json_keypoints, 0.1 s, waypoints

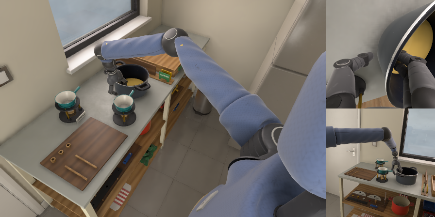R 969 -510 917, 1 -22 -98, -1 -98 22, 37, tips 0 -30 176, 15 29 178, -15 29 178. Base. Camera 178 181 1825, 36 -59 -72, -80 -59 8
{"arm": {"points": [968.3, -483.4, 1034.2, 969.3, -482.2, 910.8, 969.0, -537.8, 923.5], "thumb": [0.0, -30.5, 176.4], "index": [15.2, 28.9, 178.0], "middle": [-15.2, 29.3, 178.3]}, "base": [0.0, 0.0, 0.000]}

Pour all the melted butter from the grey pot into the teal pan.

{"arm": {"points": [968.1, -484.0, 1021.3, 968.9, -483.0, 897.9, 968.4, -539.2, 910.9], "thumb": [0.0, -30.6, 176.6], "index": [15.2, 29.3, 178.1], "middle": [-15.2, 29.7, 178.4]}, "base": [-0.1, 0.0, 0.000]}
